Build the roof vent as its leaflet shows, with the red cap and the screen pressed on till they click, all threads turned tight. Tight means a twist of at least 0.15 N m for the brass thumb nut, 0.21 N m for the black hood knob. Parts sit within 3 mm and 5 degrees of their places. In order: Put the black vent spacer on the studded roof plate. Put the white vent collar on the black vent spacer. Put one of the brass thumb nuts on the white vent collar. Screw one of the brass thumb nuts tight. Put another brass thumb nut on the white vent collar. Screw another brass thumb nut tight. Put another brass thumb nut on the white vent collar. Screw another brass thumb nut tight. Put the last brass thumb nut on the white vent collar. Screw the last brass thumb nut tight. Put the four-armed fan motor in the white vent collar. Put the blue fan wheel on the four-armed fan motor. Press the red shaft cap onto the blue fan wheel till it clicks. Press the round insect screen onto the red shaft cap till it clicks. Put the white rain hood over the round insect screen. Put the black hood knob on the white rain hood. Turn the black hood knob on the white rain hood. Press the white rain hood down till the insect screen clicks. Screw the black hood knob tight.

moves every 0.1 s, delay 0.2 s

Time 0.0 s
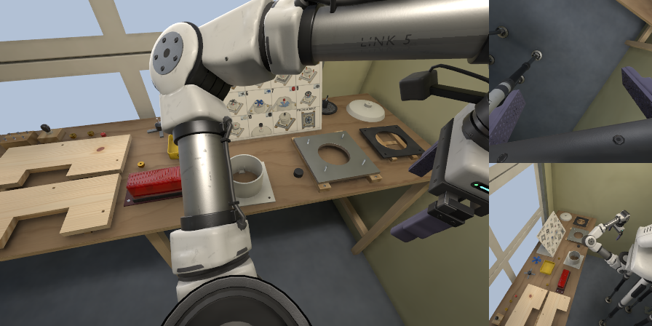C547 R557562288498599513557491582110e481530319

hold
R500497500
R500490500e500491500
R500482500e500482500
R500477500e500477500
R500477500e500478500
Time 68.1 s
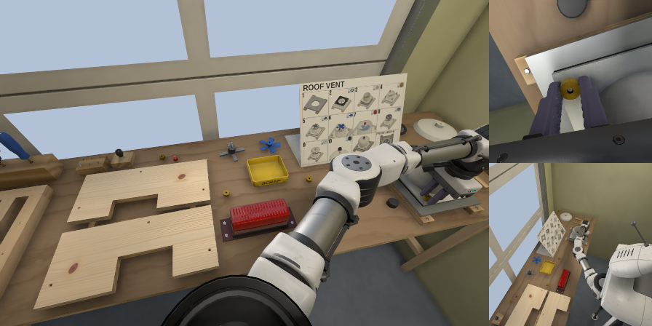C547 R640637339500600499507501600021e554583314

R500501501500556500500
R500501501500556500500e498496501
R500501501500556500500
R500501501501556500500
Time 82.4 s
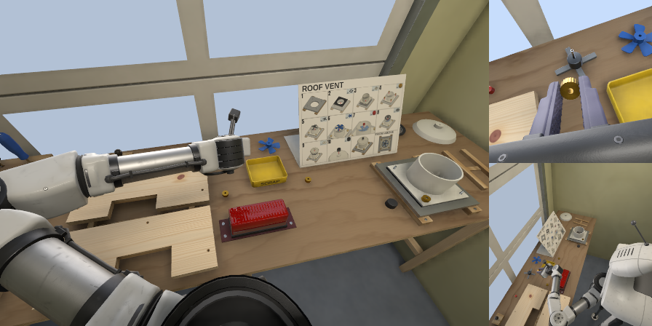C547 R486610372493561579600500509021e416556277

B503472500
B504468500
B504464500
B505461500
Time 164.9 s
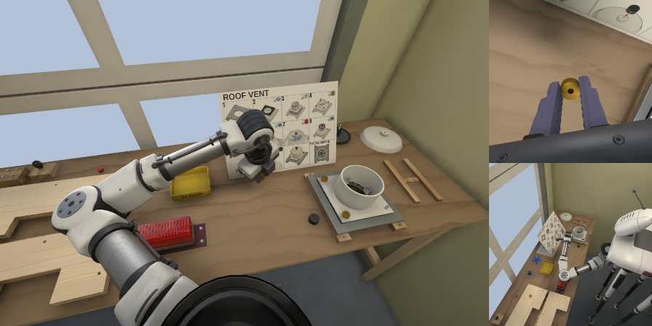C547 R515621349514595528559469575021e428588300

R546477495505465478500
R549479495504466477500
R554482494501468476500
R556486492498468477500
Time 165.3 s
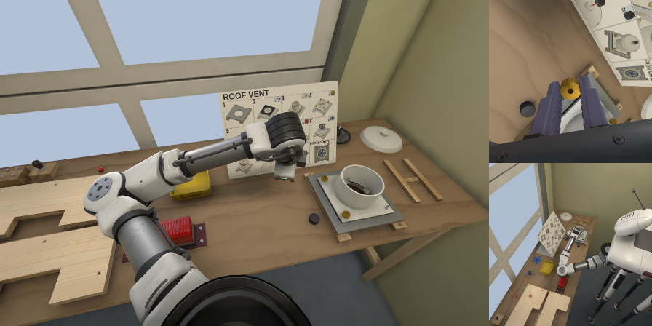C547 R535611347523586545503453588021e439591311

R552493491490468482500e554488535
R546498490482468486500e549470530
R540501490479467488500e545463523
R537504490479466490500e543471519
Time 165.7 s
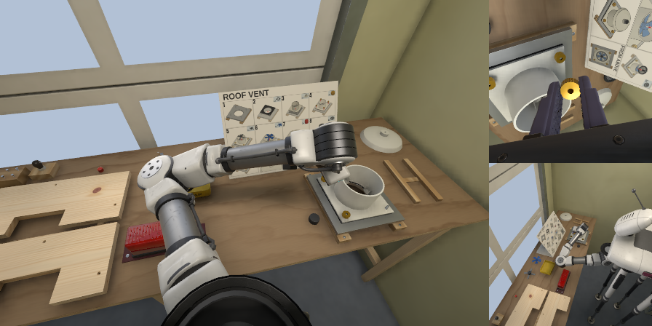C547 R557606344525583550450467580021e461587326

R535506491479465492500
R534507491480464493500e543483511
R535508490482463495500
R534510490483463497500
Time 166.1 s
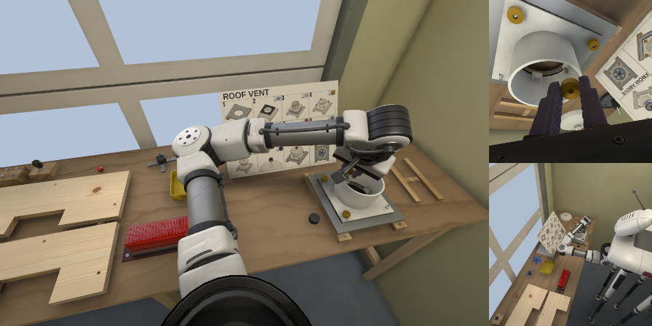C547 R573607340516593533414497550021e480576332

R536513490483463498500
R537512491484462499500
R540512490486462502500
R541512489488465503500
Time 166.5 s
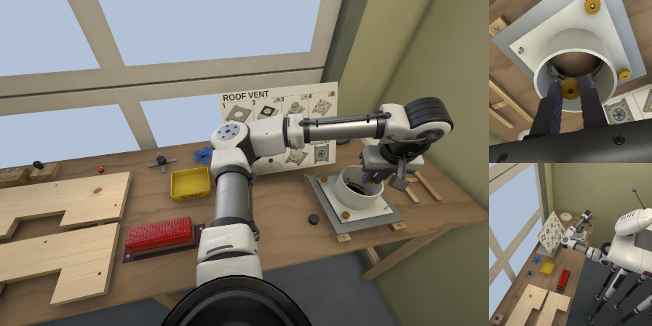C547 R588613336506599514400507497021e501580334

R535511492493477503500e534479496
R524508495497490501500e520477497
R512502498499497499500e509490499
R505501499
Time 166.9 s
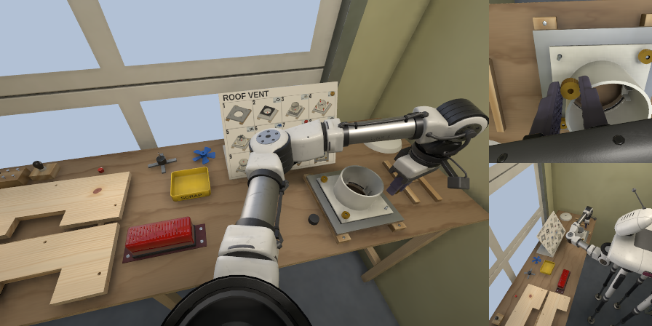C547 R604618332499600501410499456021e517576332

R501500501500500500500
hold
hold
R500512501
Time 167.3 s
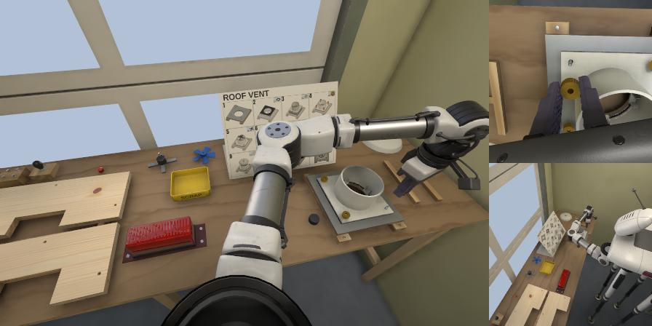C547 R606618332500600500411500455021e518576332

R500524501
R500529501
R500526500
R500522500e498509500
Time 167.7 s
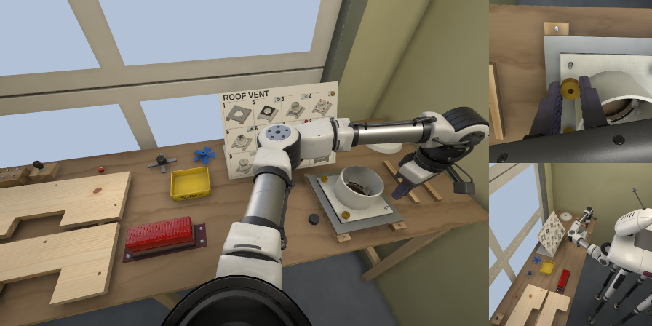C547 R606625332499600500411499455021e518581332

R500517500
R500509500
R500503500
hold
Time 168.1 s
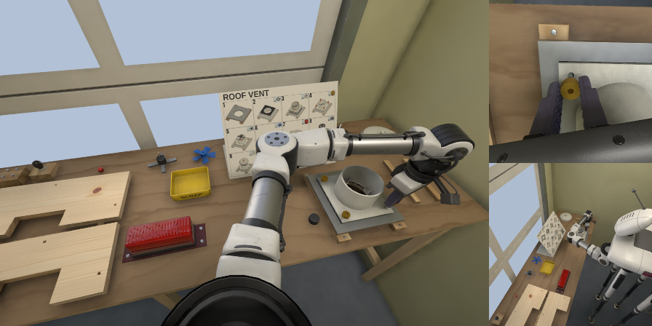C547 R606633332499600500411499455021e517583332

hold
R500501500
R500502500
R500503501
R500504501
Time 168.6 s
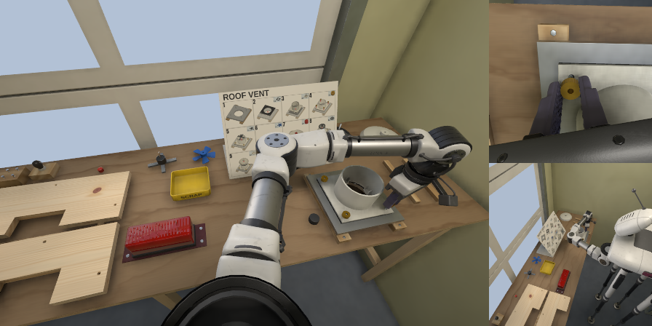C547 R606633332500600500411500455021e517584332

R500504500
R500505500
R500505500
R500504500
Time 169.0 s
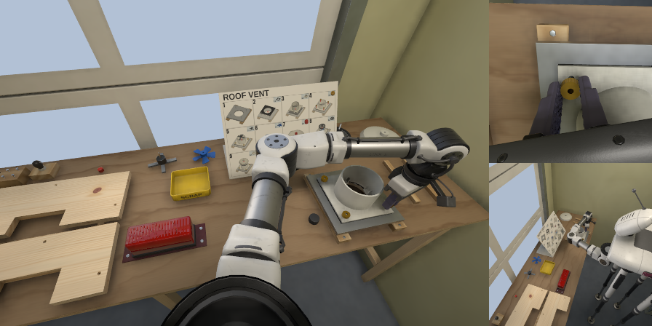C547 R606635332499600500411499455021e517585331

R500504500
R500504500
R500504501
R500500500
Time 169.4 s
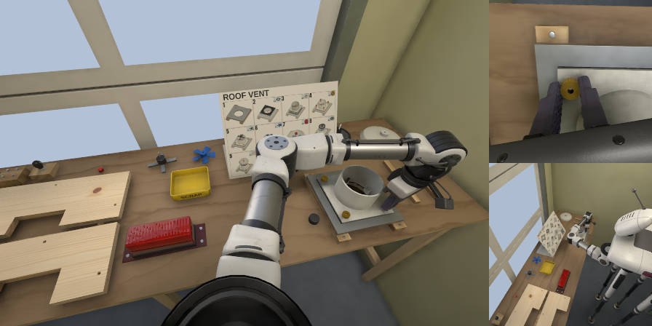C547 R607636332500600500411500455021e517586332

R500500501
hold
hold
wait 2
R500500501501524499500
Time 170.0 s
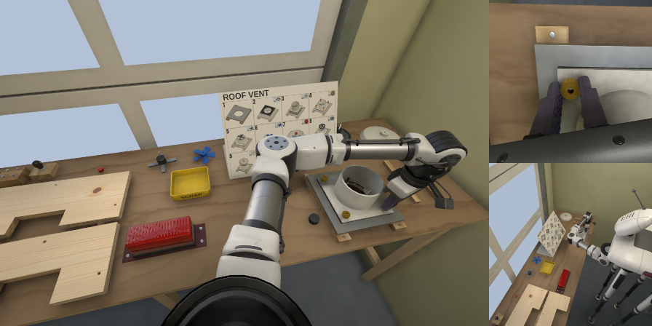C547 R606636332499600500411499455021e517586331

R500500501501547499500e498496501
R500501501500556500500
R500501501500557500500e498494501
R500501501500557500500
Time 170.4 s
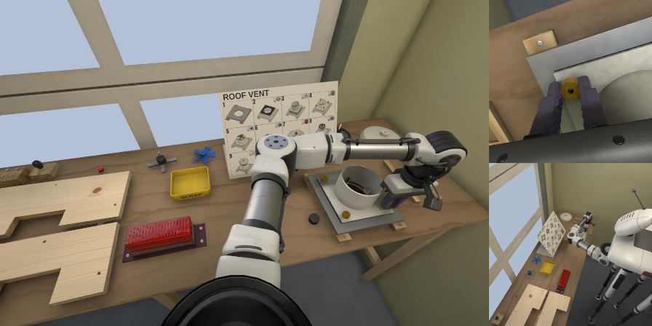C547 R606636332500600500400500507021e517584332

R500501501500557500500
R500501501500557499500e500498500
R500501501500558499500
R500501501501558500500e499494501
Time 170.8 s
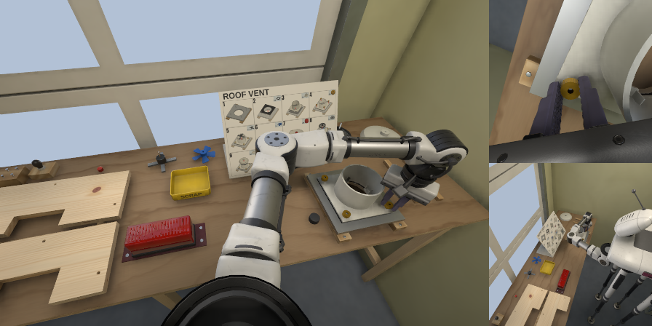C547 R606636332500600500438500579021e517583332

R500501501501557500500
R500501500500557500500e500498500
R500501500500557500500
R500501500501557500500e500497500
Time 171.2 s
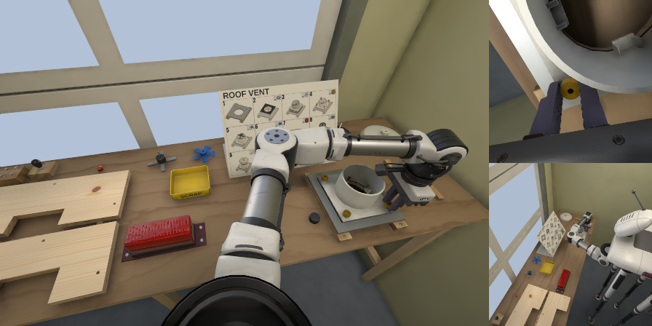C547 R606636332500600500517500598021e516582332

R500501500500557500500
R500501500500558500500e499496501
R500501500500558499500
R500501500500557500500e499498500
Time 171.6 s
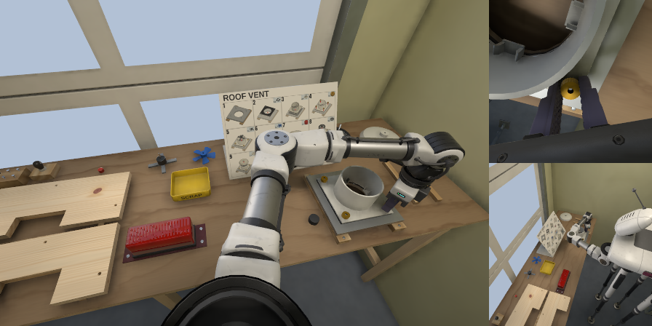C547 R606636332500600500585500553021e516580332

R500501500500557500500
R500501500500557500500e498497500
R500501500500557500500
R500501500500557500500e500499500
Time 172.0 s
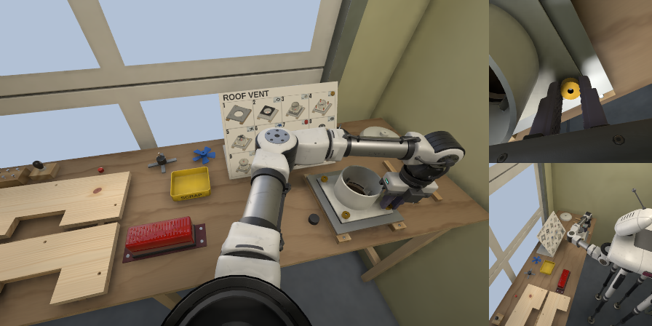C547 R606637332500600500596500473021e516580332

R500501500500558500509
R500501501500558500500e500498500
R500501501500549500510
R500501501500509500500
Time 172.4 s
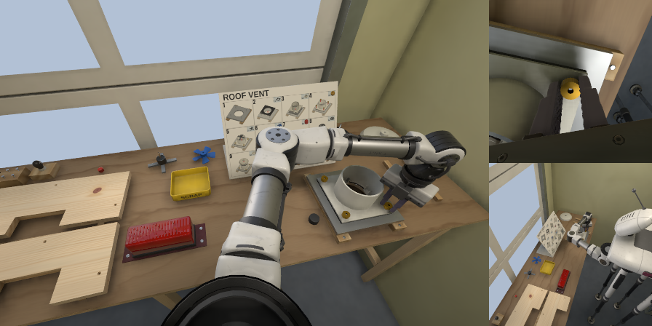C547 R607637332500600499544500410021e517580332

R500501501500466500500e499501500
R500500500500444500500
R500499499500439500500e499500500
R500500499500439500500
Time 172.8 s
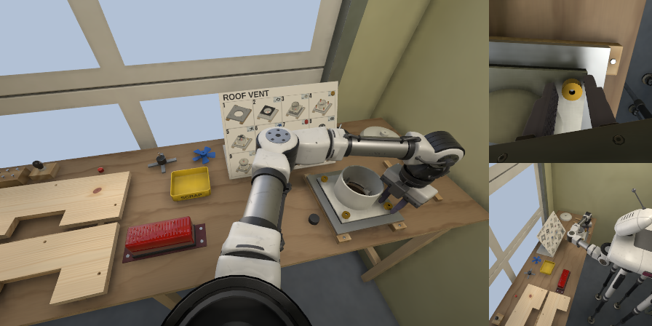C547 R607637332500600500566500425031e517581332

R500500500500439500500e500501500
R500501500500439500500e499500501
R500500500500439500500
R500500500500439500500e499501500
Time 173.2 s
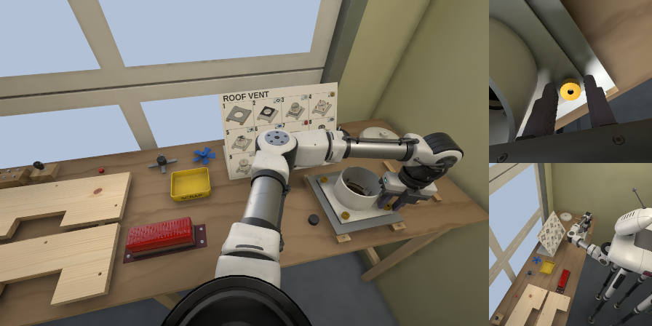C547 R607637332501600500600499504031e516580332

R500499501500439500500
R500500500500440500500e499501500
R500501500500440500500
R500500500500439500500e499501500
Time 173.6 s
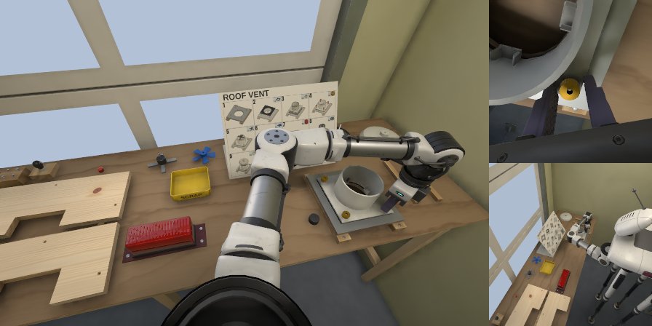C547 R606637332501600500560499580031e516581332

R500500500499439500500
R500500500499439500500
R500500500500439500500e502504499
R500500500500439500500
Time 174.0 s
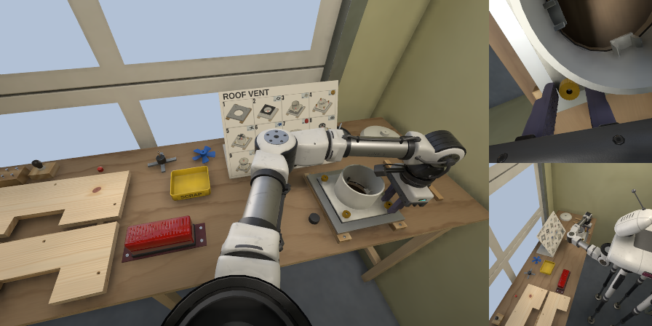C547 R606636332501600500476500597031e516582332

R500500500500439500500e499500500
R500502499499439500500
R500500500500439500500
R500500500500439500500e502505499
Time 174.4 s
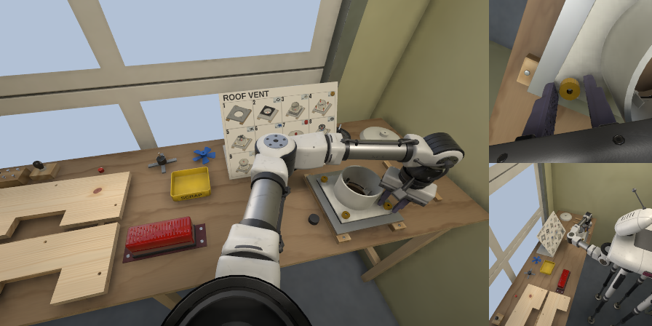C547 R606637332500600500409500542031e516584332

R500500500500439500484
R500500500500439500500e499501500
R500500500499444500500
R500499500500464500500
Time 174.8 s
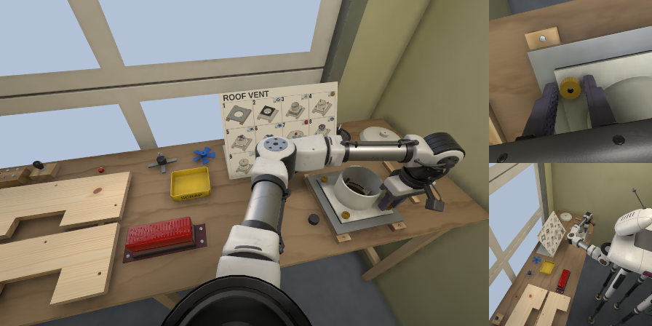C547 R606637332500600500410500456031e517586331

R500500500500486500500
hold
hold
R501500500500500500492
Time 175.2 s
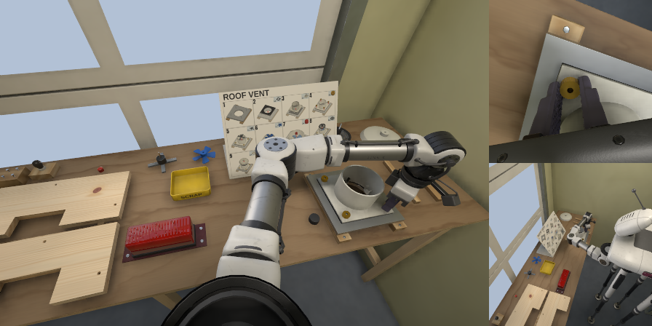C547 R606637332499600500429500429021e517587331

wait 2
R501500500500525499500
R501501500500550499500e499494501
R501501500500561500500
R501501500500561500500
R500501500500561500500e498495501
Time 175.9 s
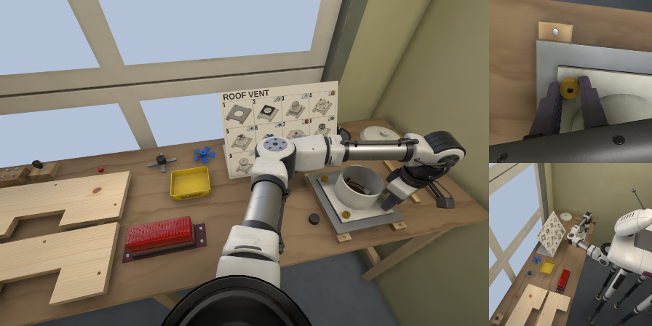C547 R606637332500600500405500468021e517585331

R500501500500561500500
R500501500500561500500
R500501500500561500500e499497500
R500501500501561500500
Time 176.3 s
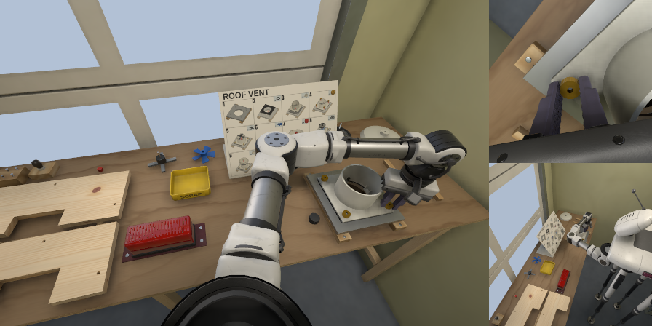C547 R606636332500600500416500554021e517583332

R499501500500561500500e497494501
R499501500500560500500
R499501501500560500500e499498500
R499501501500561500500
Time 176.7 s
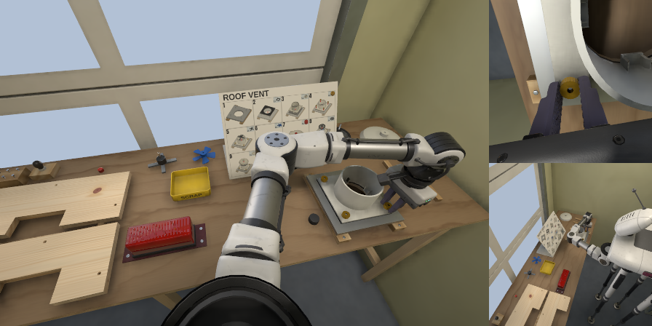C547 R607636332500600500489500599021e516581332

R499501501501561500500e499497500
R499501501501561500500
R499501502501561500500e499495501
R499501502501561500500
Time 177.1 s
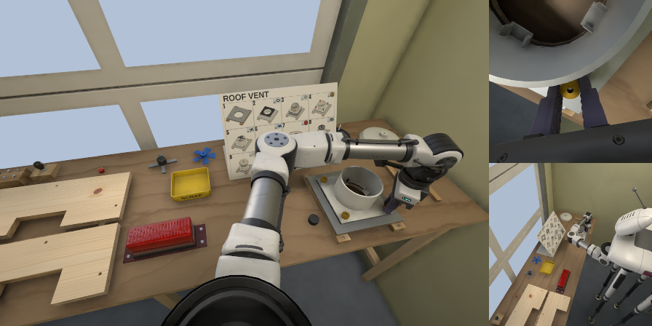C547 R607638332500600500570500571021e516583332

R499501502501560500500e499498500
R500501502500560499500
R500501502500561499500e499497501
R500501502501561499500
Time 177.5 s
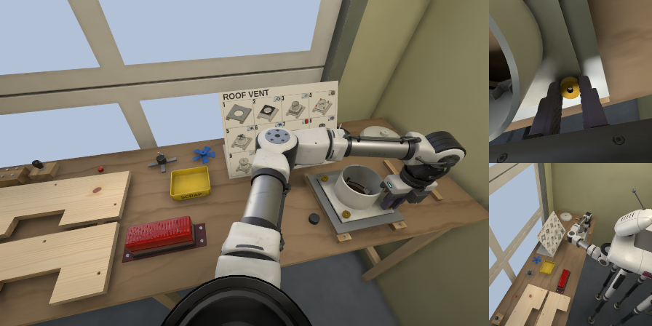C547 R606638332500600499600500491021e516582332

R500501502501561499509e499498500
R501501502501561500500
R501501502501553500510
R501501502500511499500e499500501
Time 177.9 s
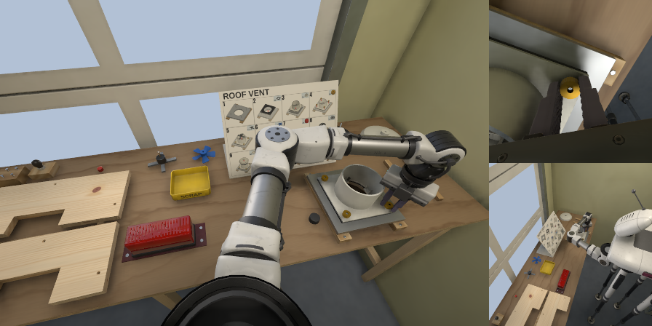C547 R606638332500600499555500417021e516581332

R500500501500466499500
R499499500500444500500e499501500
R500498499500440500500
R500501499500439500500e500500500
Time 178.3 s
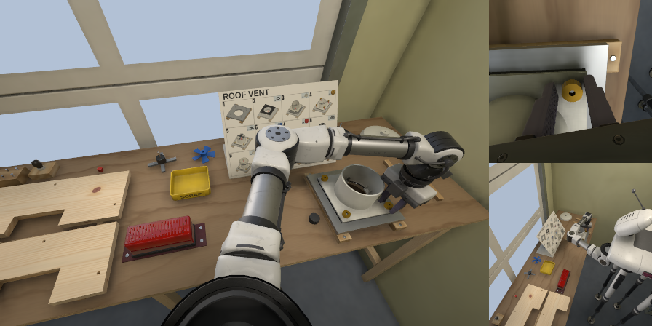C547 R606636332500600500557500418031e516579332

R500502500499439500500
R500500501499439500500e501502500
R500499500500439500500
R500500500500439500500e501501500
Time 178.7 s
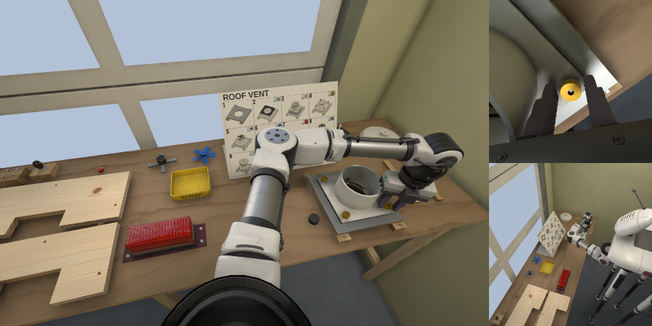C547 R606637332501600499600499493031e516581332

R500500500500439500500
R500500500500439500500e500500500
R500500500500439500500
R500500500500439500500e500501500
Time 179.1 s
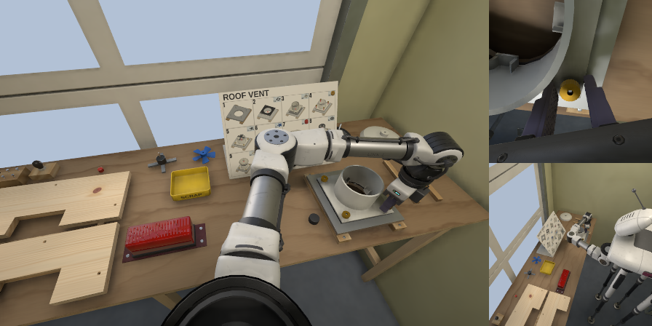C547 R606637332501600500568499573031e516582332

R500500500499439500500
R500500500499440500500e500502500
R500500500500440500500
R500500500500439500500
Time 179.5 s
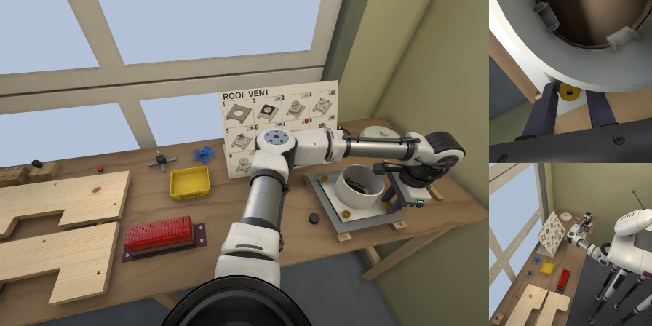C547 R606636332501600500486500599031e516582332

R500500500500439500500e502504499
R500500500499439500500
R501500500500439500500e502503499
R500501499500439500500e500501500
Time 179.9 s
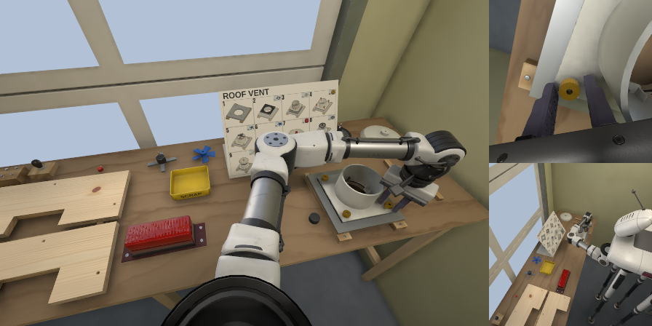C547 R606637332500600501414500552031e516585332

R500500500500439500484
R500500500500439500500
R500500500500443500500e500506499
R500500500500464500500
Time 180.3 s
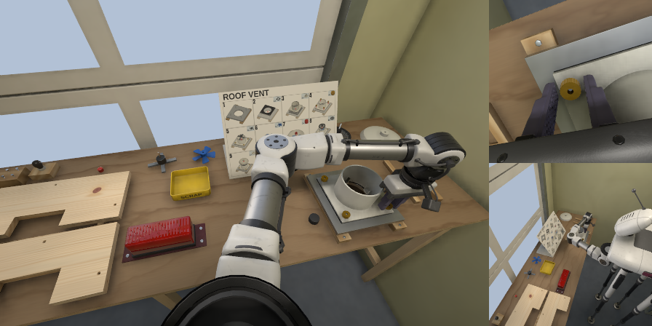C547 R606637332500600500406500466029e517586331

hold
R501500500500498499500
R501500500500500499492
hold
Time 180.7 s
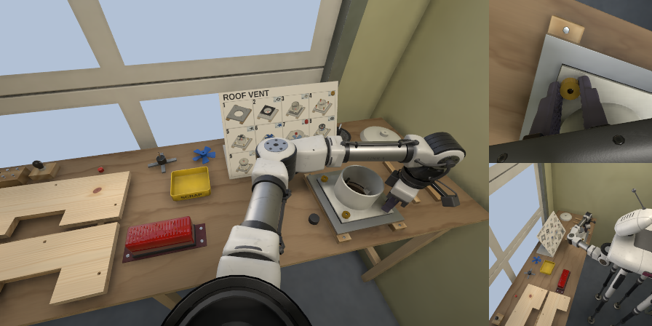C547 R606637332499600500429500430021e517587331

hold
R500500500500525500500e498495501
R501500500500550500500
R500500500500560500500e498494501
R500500500500560500500
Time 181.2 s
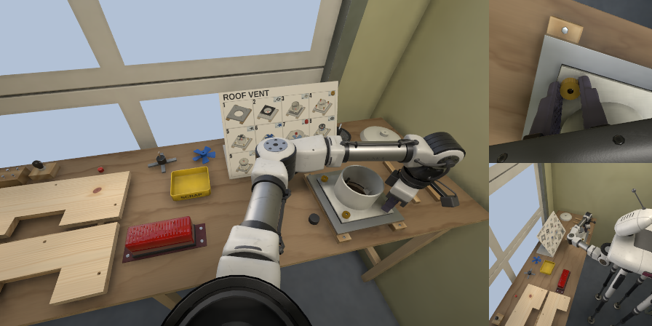C547 R606637332500600500414500448021e517586331

R500500500500561500500e500496500
R500500500500561500500
R500500500500561500500e498494501
R500500500500561500500
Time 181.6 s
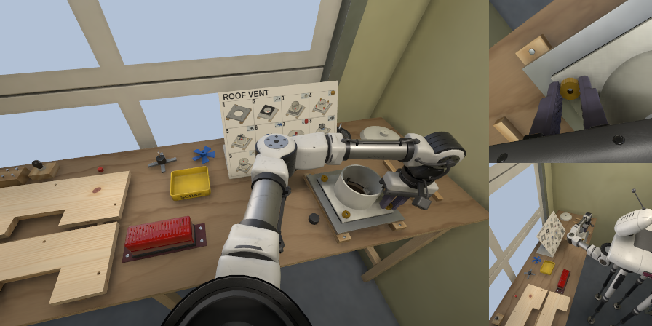C547 R606638332500600500406500534021e517585331

R500500500500561500500e499497500
R500500500500561500500
R499500501500561500500e497494501
R499500501500561500500
